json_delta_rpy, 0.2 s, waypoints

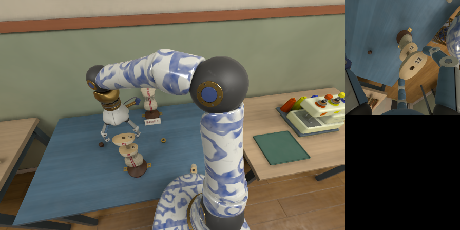R 380 285 309, -4 0 -100, -100 -3 4, 135, tips 0 -111 127, 52 26 147, -51 26 148. Base. Camera 17 139 803, 65 -10 -76, -15 -99 0

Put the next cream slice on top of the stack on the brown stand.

{"arm": {"position": {"x": -0.3, "y": 0.3, "z": -8.6}, "rotation": {"roll": -0.2, "pitch": -0.4, "yaw": 0.0}, "grip": 0.85, "thumb": {"thumb_x": 0.0, "thumb_y": 0.1, "thumb_z": 0.1}, "index": {"index_x": -11.8, "index_y": -1.5, "index_z": 0.1}, "middle": {"middle_x": 11.9, "middle_y": -1.2, "middle_z": 0.0}}, "base": {"forward": 0.4, "left": -0.2, "turn_left": 0.0}}
